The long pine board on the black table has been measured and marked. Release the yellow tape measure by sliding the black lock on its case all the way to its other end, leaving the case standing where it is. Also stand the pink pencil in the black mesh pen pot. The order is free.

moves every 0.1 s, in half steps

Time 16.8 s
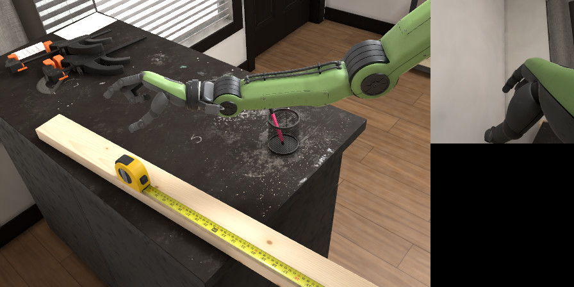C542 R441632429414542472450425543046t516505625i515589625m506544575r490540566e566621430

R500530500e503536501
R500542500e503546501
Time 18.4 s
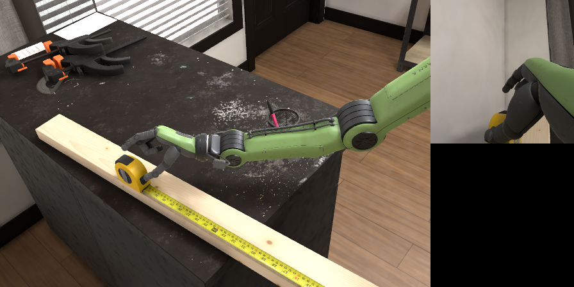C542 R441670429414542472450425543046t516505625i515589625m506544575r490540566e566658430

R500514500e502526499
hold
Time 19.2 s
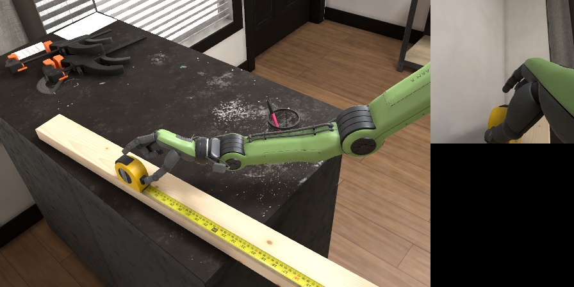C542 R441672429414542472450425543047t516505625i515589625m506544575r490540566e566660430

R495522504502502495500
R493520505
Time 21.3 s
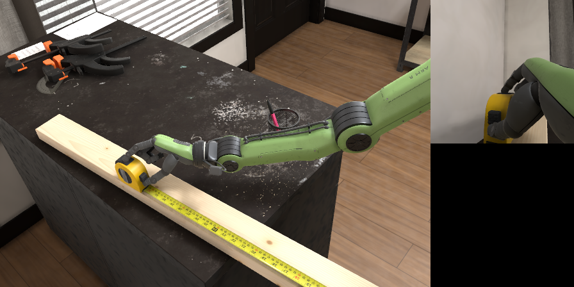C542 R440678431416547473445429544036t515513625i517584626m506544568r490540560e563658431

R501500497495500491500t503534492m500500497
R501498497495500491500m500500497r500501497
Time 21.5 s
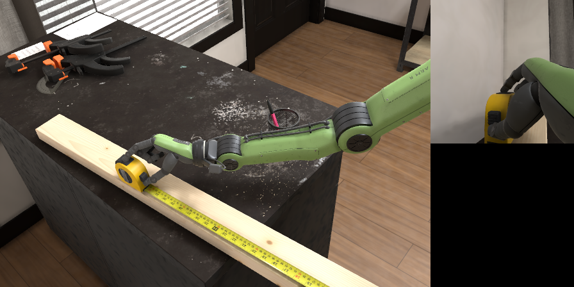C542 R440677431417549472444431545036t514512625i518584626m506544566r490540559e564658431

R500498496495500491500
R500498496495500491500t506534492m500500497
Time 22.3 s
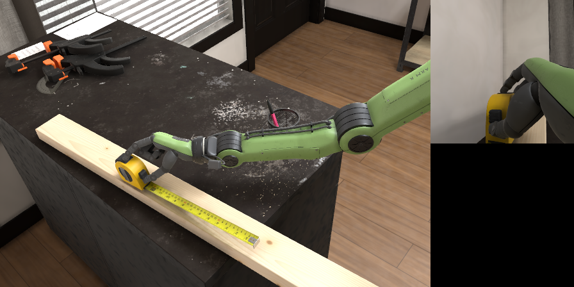C542 R440676431419550471442433547034t514515624i518583626m506545562r490543556e565659431

Rt508531492
hold
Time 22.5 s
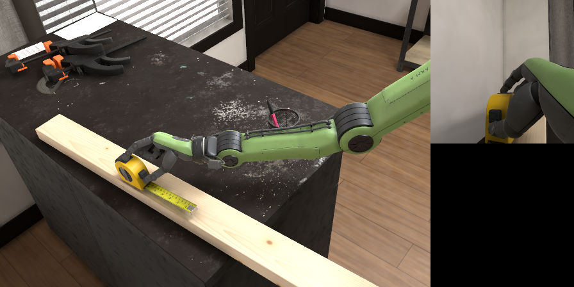C542 R440676431419550471442433547034t515515624i518583626m506545562r490543556e565659431

hold
hold
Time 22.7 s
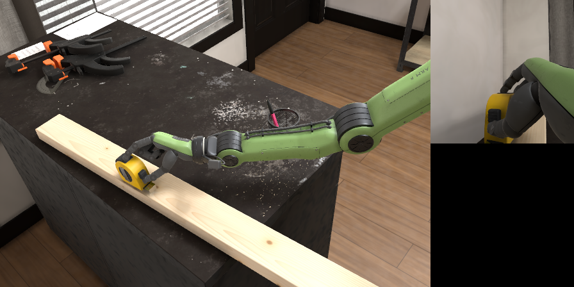C542 R440676431419550471442433547034t516515624i518583626m506545562r490543556e565659431

hold
hold
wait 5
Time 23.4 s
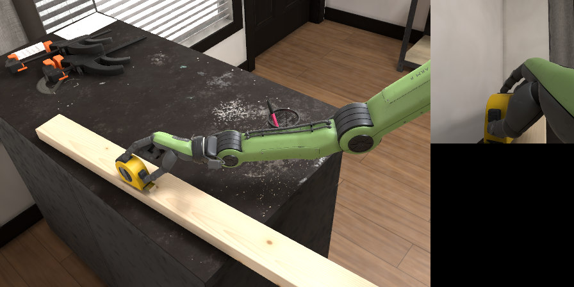C542 R440676431419550471442433547034t516515624i518583626m506545562r490543556e565659431

R500500500500500500500
Rt507531492
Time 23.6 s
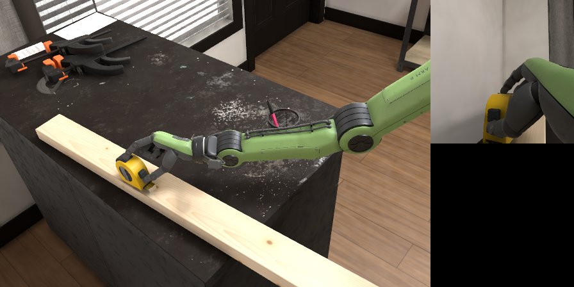C542 R440676431418550471443433547034t518515625i518582626m506545562r490543556e565659431

hold
hold
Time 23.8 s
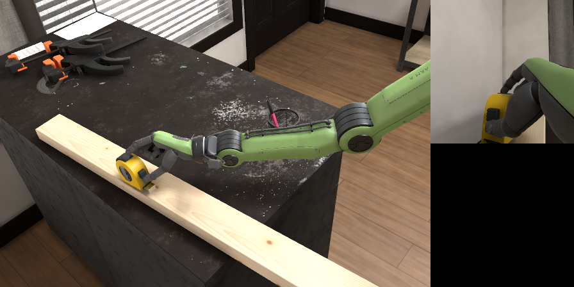C542 R440676431418550471443433547034t520515625i517582626m506545562r490543556e565659431

R500500500500500500500
Rt502532492i501464491
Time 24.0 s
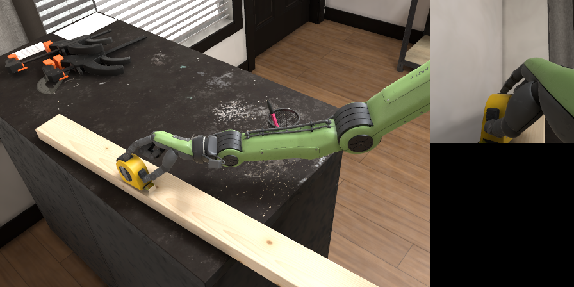C542 R440676431418550472443432547034t520514625i517582625m506545562r490543556e565659431

hold
hold
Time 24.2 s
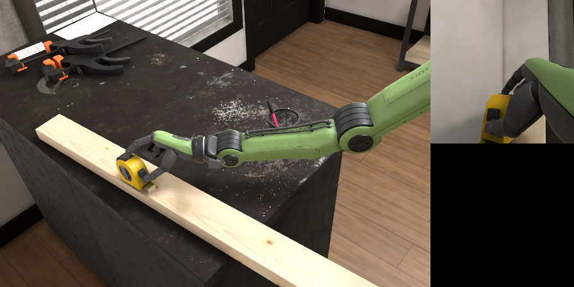C542 R440675431418549472443432546034t519514625i514582625m506545562r490543556e565659431

hold
R500504500
Rt501520497i502478497
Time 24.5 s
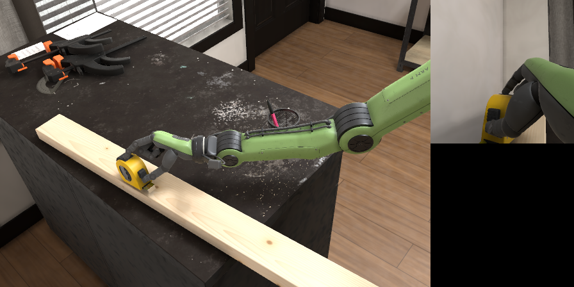C542 R440676431418549472443432546034t519514625i514582625m506545562r490543556e565659431

Rt500503500i500496500
Rt500499500i500501500
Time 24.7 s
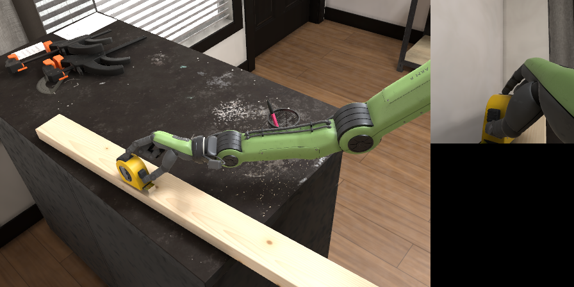C542 R440676431418549472443432546036t518513625i514583625m506545562r490543556e565659431

Rt501498500i500502500
Rt501497500i500503500
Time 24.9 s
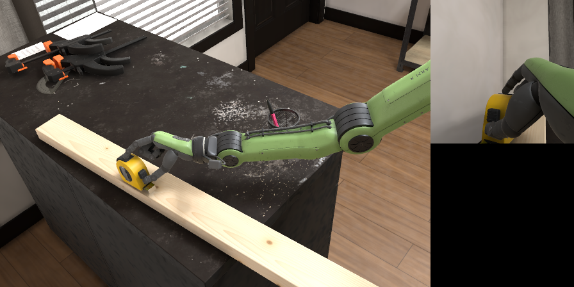C542 R440676431418550471443432546038t519512625i515585625m506545562r490543556e565659431

Rt500492500i499505500m500499502r500499502
Rt498491499i500506500m500498506r500499505
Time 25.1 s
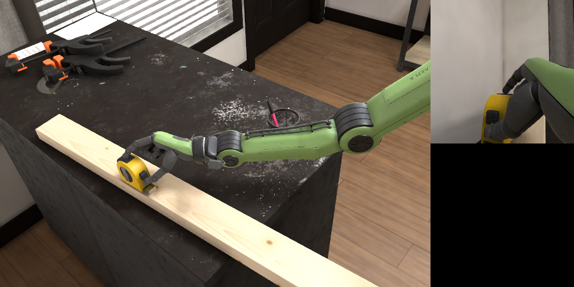C542 R440676431418550471443433547045t519507625i514588625m506545563r490542557e565659431

Rt496494499i500505500m500498507r500499505
R501498497t497495500i501505500m500499507r500499506
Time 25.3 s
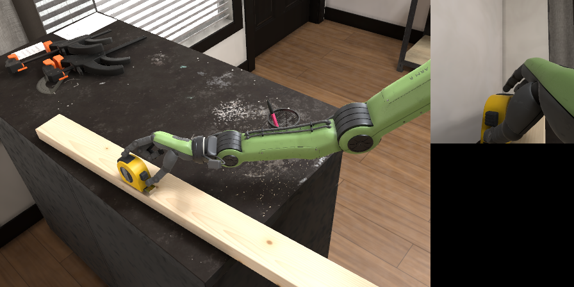C542 R440676431418550471443433547048t517504624i514591625m506543568r490542560e565659431

R507502489497498499500t498498500i501501500m500500506r500499505
R511502483t499496500i500502500r500499504
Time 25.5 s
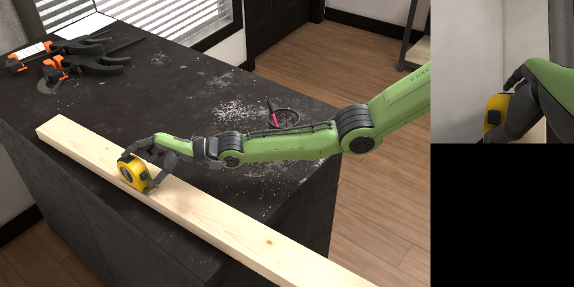C542 R441677430419550470442434547051t515501624i515593625m506543572r490541564e566660431

R515494482496498501500i500501500r500499503
R518482485497498503500t500493500i500506500m500500501
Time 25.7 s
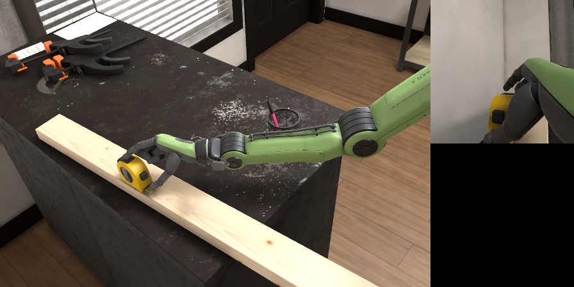C542 R442676428419549470442434547054t515500624i515594625m506543573r490540565e567662430

R520464486495498508500t500488499i500512498r500500501
R519450489493498511500m500500501
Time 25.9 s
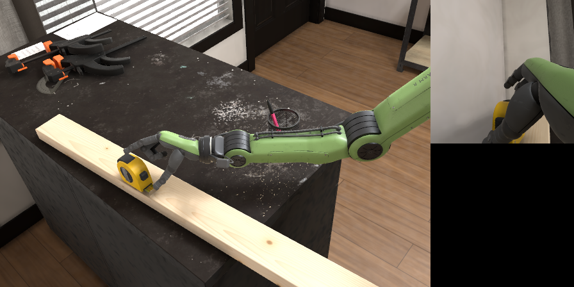C542 R445671427417546468444433548066t515491624i515602624m506543574r490540566e570664430

R517442489495498510500
R514442491495498508500
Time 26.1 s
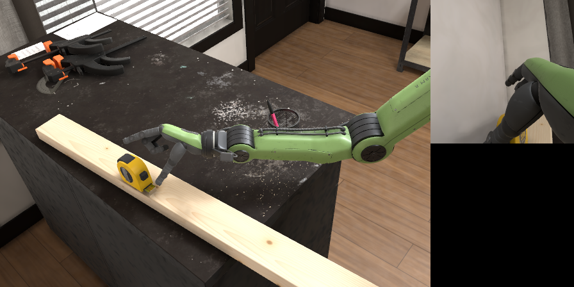C542 R446664426416542466446432549071t515488623i515605623m506543574r490540566e572666430

R510448492
R506460493497500503500
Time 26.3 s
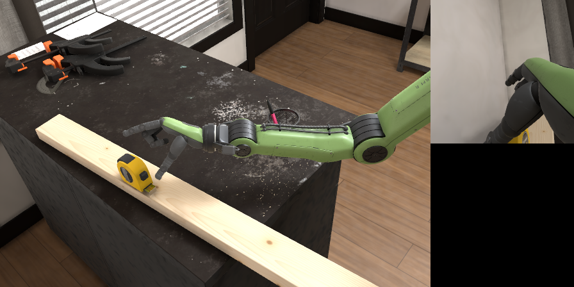C542 R447659425415541465447431550072t515488623i515606623m506543574r490540566e573667430

R503480497
hold
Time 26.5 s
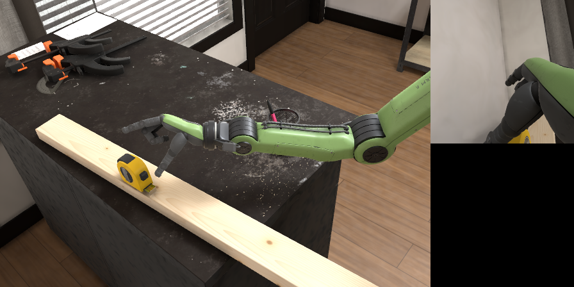C542 R447657425415540465447432550072t515488623i515606623m506543574r490540566e573667430

hold
hold
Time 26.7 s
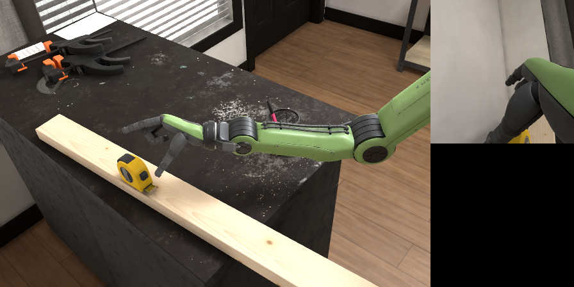C542 R447658425415540465447432550072t515488623i515606623m506543574r490540566e573667430

hold
hold
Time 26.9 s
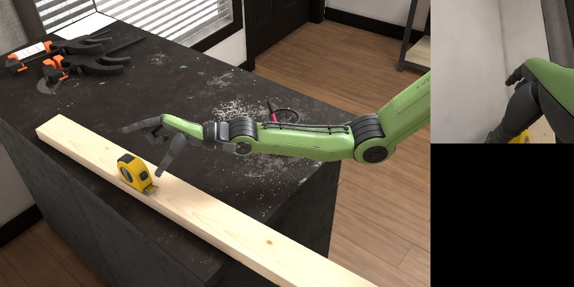C542 R447658425415540465447432550072t515488623i515606623m506543574r490540566e573667430

hold
hold
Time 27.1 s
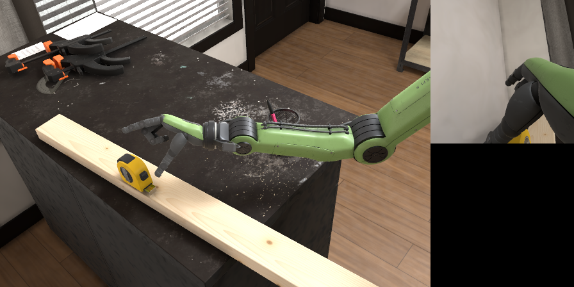C542 R447658425415540465447432550072t515488623i515606623m506543574r490540566e573667430

done
